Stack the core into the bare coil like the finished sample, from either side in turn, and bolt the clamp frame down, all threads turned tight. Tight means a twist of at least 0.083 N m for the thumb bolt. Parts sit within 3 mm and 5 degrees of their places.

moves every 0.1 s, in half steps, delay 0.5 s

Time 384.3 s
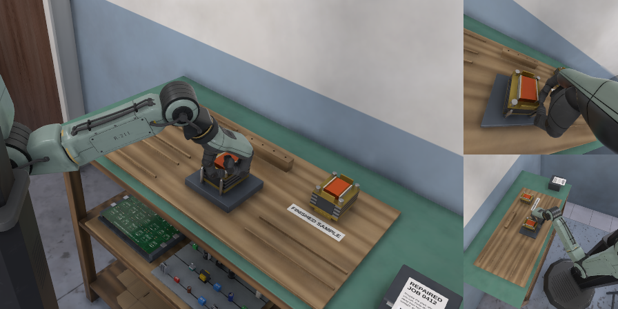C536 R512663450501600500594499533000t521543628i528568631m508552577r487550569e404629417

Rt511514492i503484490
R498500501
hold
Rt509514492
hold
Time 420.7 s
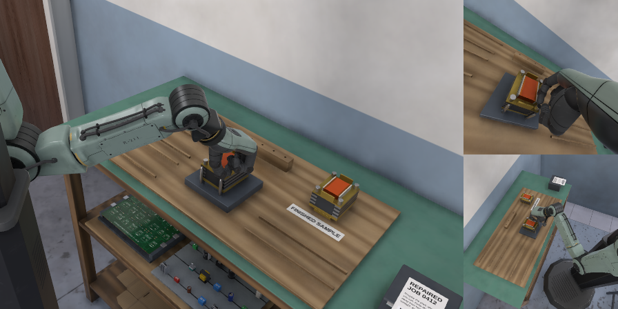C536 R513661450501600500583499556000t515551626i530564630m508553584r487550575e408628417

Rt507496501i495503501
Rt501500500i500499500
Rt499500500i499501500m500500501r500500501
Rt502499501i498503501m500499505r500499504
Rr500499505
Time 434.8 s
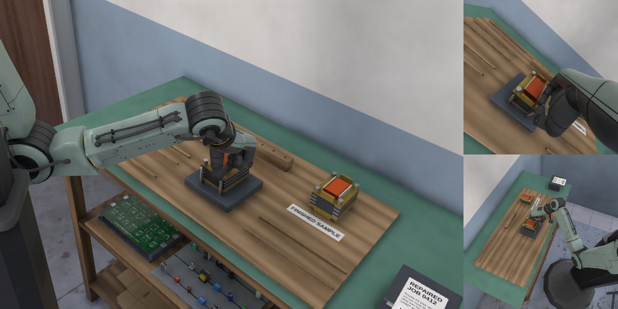C536 R512661450500600500559500581000t522543629i524567631m508552582r487549573e416627416

Rt501509495i502491495m500501498r500501498
Rt501508496i502492496m500501499r500501499
Rt501510495i502491495
R500500500t501509495
Rt501508496i501492496
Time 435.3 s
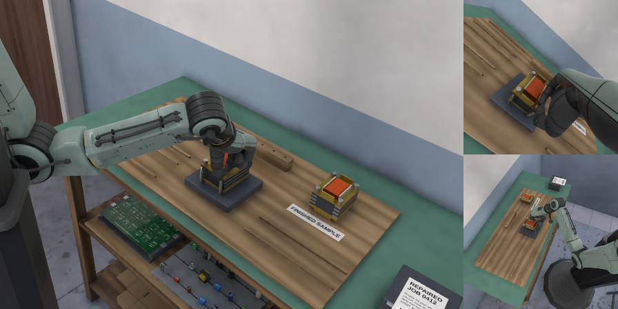C536 R512661450500600500559500581000t522542629i525567631m508553577r487550569e416627416

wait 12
R500500500500502500500
R500500500500504500500
R500500500500506500500
R500500500500508500500
R499500498500508500500
R499500498500508500500
R500500500500508500500t501509495i501491495
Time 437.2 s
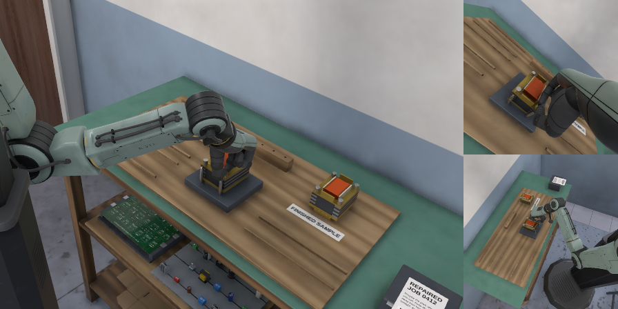C536 R512661450500600500559500581000t522542629i525567631m508554575r487552567e416627416

R500500500500508500500t501508496i501492496
R499500498500508500500t502508496
R499500498500508500500
R499500498500508500500t503509495i502492495
R499500498500508500500t503508496
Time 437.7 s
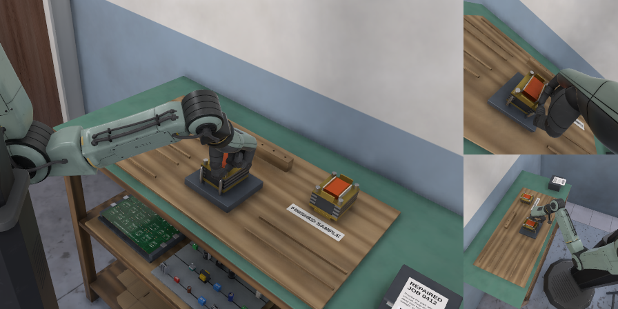C536 R512661450500600500564500576000t522542629i525567631m508554575r487552567e414627416

R499500498500508500500
R500500500500506500500t502509495
R500500500500506500500t502511494i501490494
R499500498500508500500t503510495i501491495
R499500498500508500500t503508496i501493496
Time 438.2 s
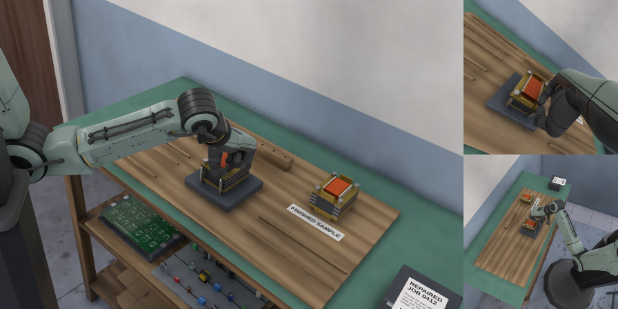C536 R512661450500600500570500571000t521542629i525567631m508554575r487552567e412628416

R500500500500508500500t503509496i502492496
R500500500500508500500t503511495i502490495
R500500500500508500500t503508496i501493496
R498500501500508500500
R498500501500506500500
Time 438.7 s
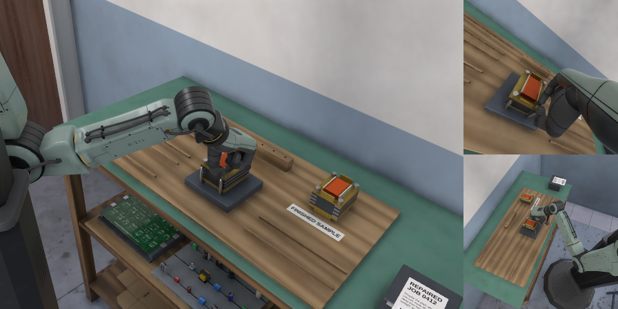C536 R512661450500600500575500566000t521542629i525567631m508554575r487552567e411628417

R500500500500506500500t504510495i502491495
R498500501500508500500t504512494i502490494
R498500501500508500500t504513493i502489493
R498500501500508500500t504515492i502487492
R498500501500508500500t505517491i503486491
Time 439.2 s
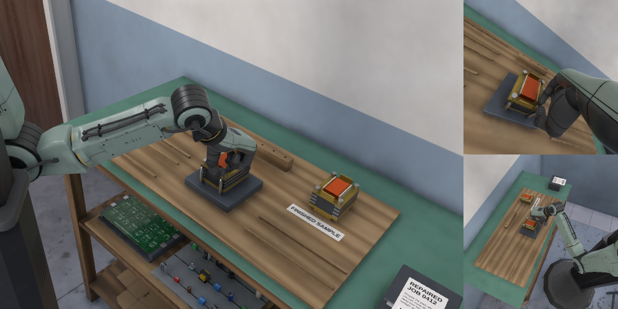C536 R512661450500600500579500561000t521542629i525567631m508554575r487552567e410628417

R498500501500506500500i503485491
hold
R498500501t505517490
hold
hold
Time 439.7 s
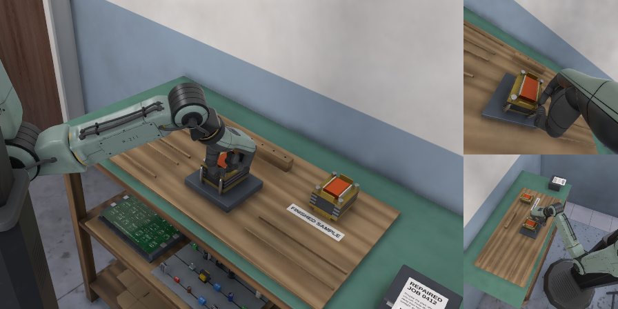C536 R512661450500600500584500555000t520542629i525567631m508554575r487552567e408628417

Rt502509496i500492496
Rt500501500i500499500
Rt500499500i500501500
hold
Rt500498500i500502500
Rt500498500
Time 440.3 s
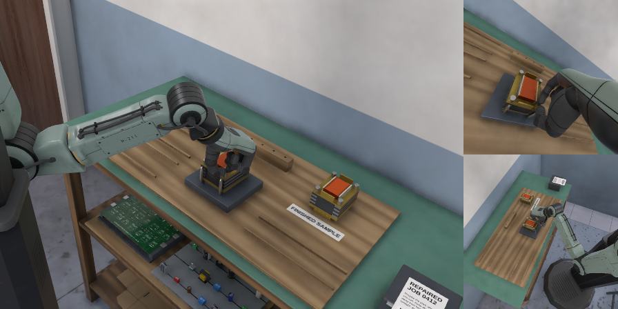C536 R512661450500600500585500552000t521543629i526567631m508554575r487552567e408629417

Rt501495500i500506500m500499504r500499504
Rt501493499i498509499m500498508r500498506
Rt501491500i498511499m500499510r500499506
Rt501494499i498507499m500499508r500499507
Rt501498500m500500506r500499506
Ri499501500r500499505
